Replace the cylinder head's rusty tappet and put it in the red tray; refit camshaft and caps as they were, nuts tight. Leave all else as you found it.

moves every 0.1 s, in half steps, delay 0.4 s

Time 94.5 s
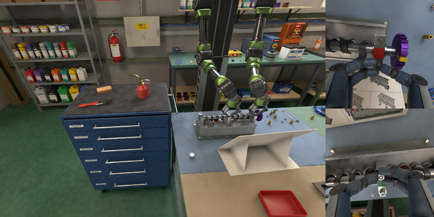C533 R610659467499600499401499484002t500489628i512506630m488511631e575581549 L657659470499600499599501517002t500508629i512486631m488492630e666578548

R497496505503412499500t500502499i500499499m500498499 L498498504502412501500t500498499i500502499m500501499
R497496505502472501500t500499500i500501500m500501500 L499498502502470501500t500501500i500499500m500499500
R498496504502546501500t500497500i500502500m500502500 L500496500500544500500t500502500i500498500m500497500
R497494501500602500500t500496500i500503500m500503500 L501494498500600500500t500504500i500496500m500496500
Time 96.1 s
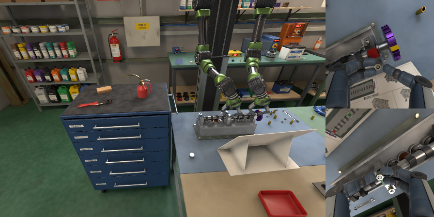C533 R609659467498600502414498552011t500483630i512509631m488513631e574583556 L657658469500600501585501448010t500514629i512486631m488487630e668581556

R504498497498464499500t500509495i500496496m500496496 L502500501500464500500
R504496500500426500500t500509495i500494496m500494496 L503498504499426502500t500497498i500503499m500501499
R504494500500390500500t500506497i500495497 L504498505500390500500t500492496i500505498m500503497
R505494503500370500500t500506497i500495497m500493496 L506498506500368500500t500489494i500507497m500505496
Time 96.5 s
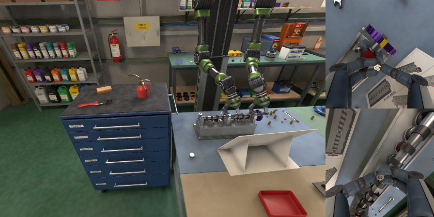C533 R609659467500600500434500575008t500483629i512506631m488510631e573584561 L656659469500600500565500424004t500509630i512487630m488491630e671583562

R504494505499360497500t500505498 L505498507501360498500
R503494506499356497500i500495498 L502498508501356498500
R502494508501354498500t500505498m500492496 L502498510501354498500
R500494509503354499500t500506497 L500498509500354500500
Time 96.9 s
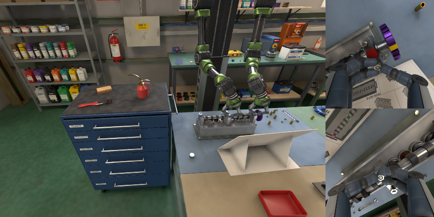C533 R610659467499600501408499540002t500489626i512505629m488510630e574584557 L657659469499600500592501460002t500509629i512487630m488492630e669582557

R500496509503354499500i500494497 L498498508502354501500
R497498505503356499500 L497500505502356501500
R497498505503378499500 L495500504502376501500
R497498505503422499500 L496500503503422499500
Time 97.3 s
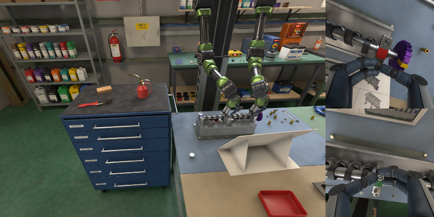C533 R610659467499600499410499457001t500489627i512505630m488510631e576579544 L657659470500600499590501543002t500508629i512487630m488492630e665575543

L497500501502464501500
hold
hold
hold
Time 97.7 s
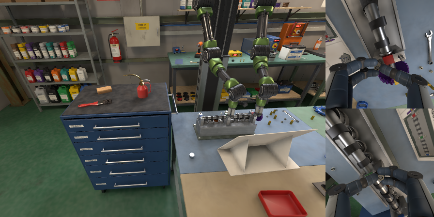C533 R610659468500600499468499405001t500489627i512504630m488509631e581572530 L656659471500600499532501595001t500508629i512487629m488492630e667570534

L499498502500500500500
hold
hold
hold
L499498502
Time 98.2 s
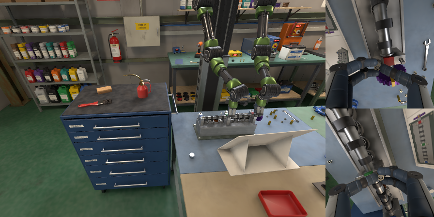C533 R610659468500600500477500403001t500489627i512504630m488510631e583570528 L656659471500600500523500597001t500508629i512487629m488493630e668569533

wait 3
R497498505500506500500t500505498i500496498m500493497 L499498502500504500500
R497496505500516500500t500502499i500499499m500498499 L499500502500516500500t500496496i500505498m500502498
R498496504498558499500t500499500i500501500m500501500 L500498500500556500500t500503499i500501500m500496500
R499494502498602499500t500498500i500502500m500502500 L501496498500600500500t500508501i500497501m500492501
R499494502498634499500t500496499i500503499m500503499 L501494498498632499500t500508501m500491501
R497494501500646500500t500496500i500504500m500504499 L500494500498642499500t500507501i500496501m500493501
R500494500499648497500t500496500i500504500 L500496500499646497500t500503501m500497501
